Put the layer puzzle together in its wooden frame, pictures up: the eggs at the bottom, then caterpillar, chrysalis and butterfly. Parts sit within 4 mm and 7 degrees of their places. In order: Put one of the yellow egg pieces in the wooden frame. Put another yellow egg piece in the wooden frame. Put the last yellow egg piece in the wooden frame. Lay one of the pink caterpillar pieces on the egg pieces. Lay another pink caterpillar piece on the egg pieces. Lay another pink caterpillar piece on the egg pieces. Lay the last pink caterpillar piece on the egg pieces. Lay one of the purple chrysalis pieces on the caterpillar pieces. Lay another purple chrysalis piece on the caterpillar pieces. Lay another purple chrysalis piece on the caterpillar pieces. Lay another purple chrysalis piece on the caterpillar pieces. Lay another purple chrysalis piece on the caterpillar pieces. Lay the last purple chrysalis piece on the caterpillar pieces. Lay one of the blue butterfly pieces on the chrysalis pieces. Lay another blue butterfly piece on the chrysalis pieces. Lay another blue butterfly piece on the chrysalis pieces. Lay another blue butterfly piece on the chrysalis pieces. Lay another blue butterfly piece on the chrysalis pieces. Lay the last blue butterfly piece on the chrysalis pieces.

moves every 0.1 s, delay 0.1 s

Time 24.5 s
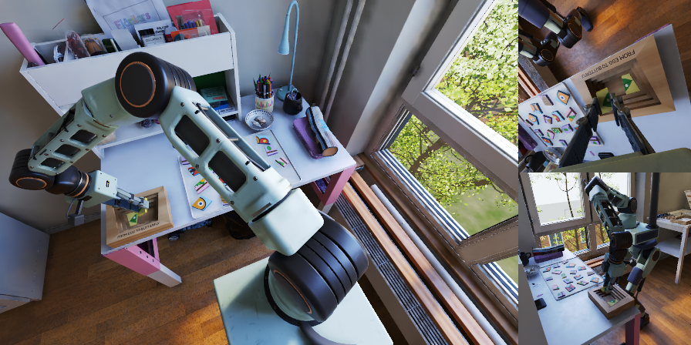C555 R405662331530594517407533485025e461555328 E478555

R500516499499500500500
R500514500
R500509500
R500507499
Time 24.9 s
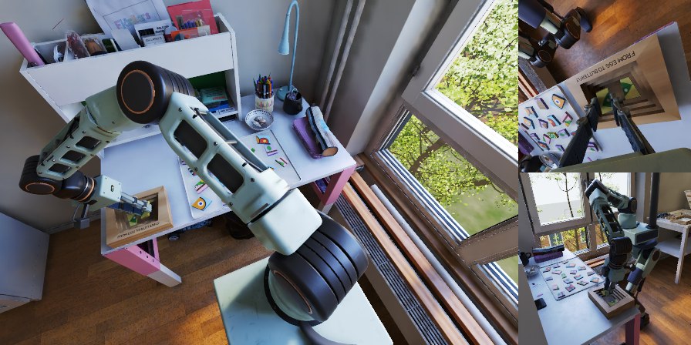C555 R405668330530594516407533484025e460559328 E478555

R500505500
R500504501
R500503500
R500502499
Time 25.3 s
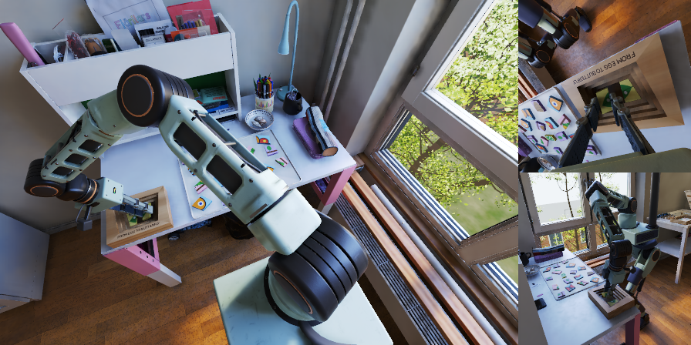C555 R405670330530594516407533484025e459560328 E478555

R500501498
hold
R500501500
R500502500499501500500
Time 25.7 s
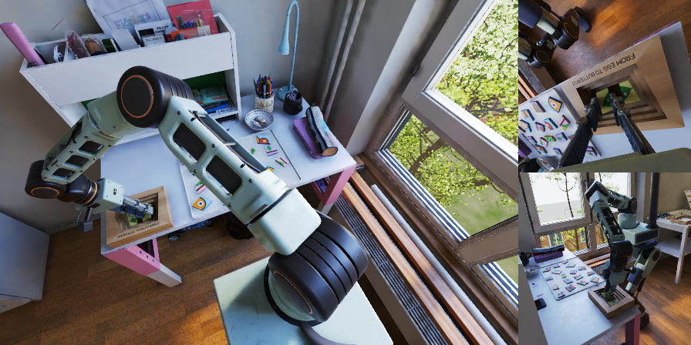C555 R405671330530594516407533484025e459560328 E478555

R500503500498501499500
R500503501498500499500
R500504501498500499500
R500502501
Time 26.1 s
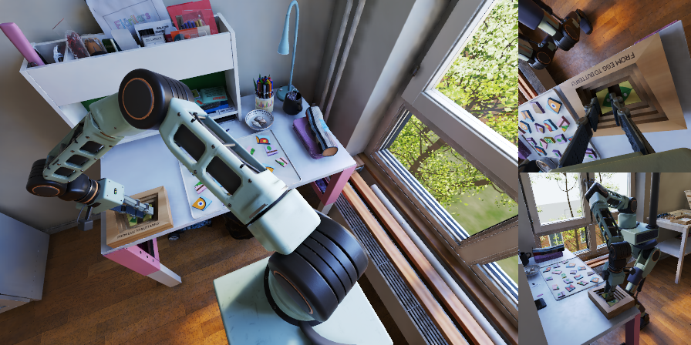C555 R405672330531594514407533484025e459562328 E478555

R500501501499500500505
hold
hold
hold
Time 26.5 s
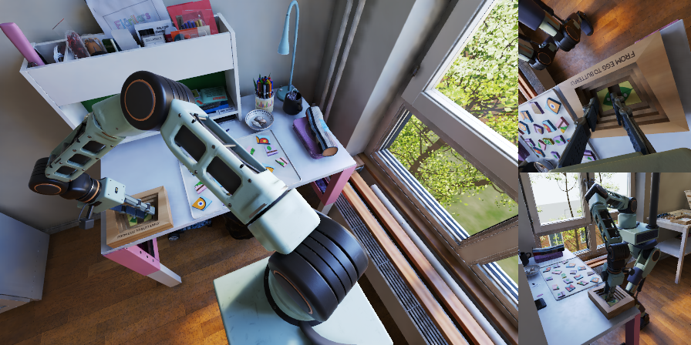C555 R405673330532594513407533484030e459563329 E478555

R500500500501500500497
hold
R501500500500500500500
hold
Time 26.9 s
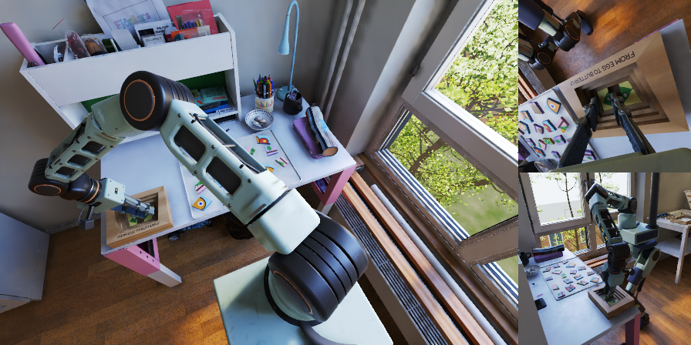C555 R405673330532594513407533484027e459563329 E478555

R499499500
hold
hold
hold
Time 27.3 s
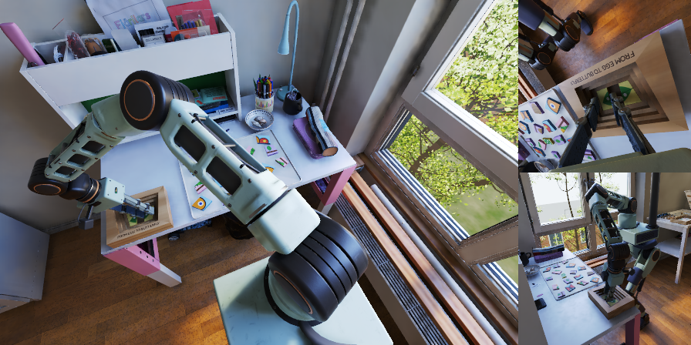C555 R405673330531594513407533484027e459563329 E478555

R500492500
R501483500500501500508
R503476503500502501500e510486504
R508475506500505501500
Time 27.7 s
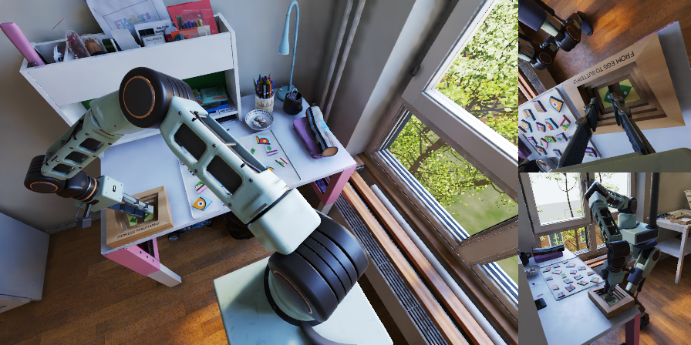C555 R405670330531594513407533484027e460560329 E478555

R517483513499510502500
R526493521498516503500
R534500528498521504500
R539500532499524505500
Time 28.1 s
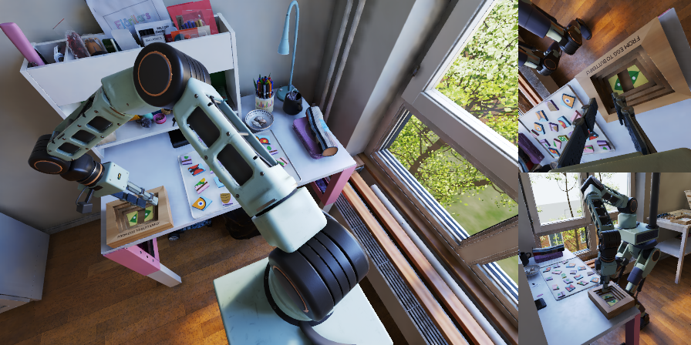C555 R412662336530595508405530498035e469553334 E478555

R542500533500526506500e546486522
R541500533500526506500
R541500534501526505500
R541500534501526505500
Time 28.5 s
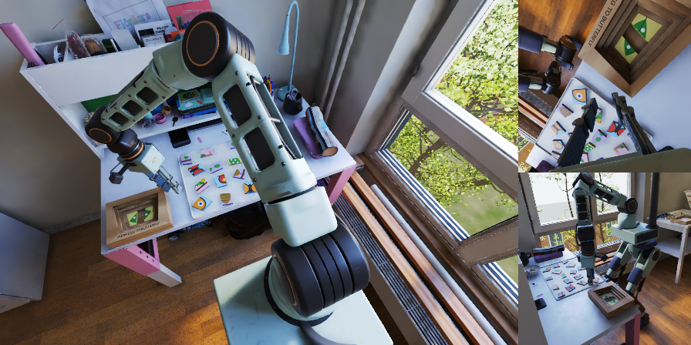C555 R429662350522598497408522533035e488547342 E478555

R541500534502526505500
R541500534502525505500
R540500533503525505500e539491503
R541500535504526504500e538492501
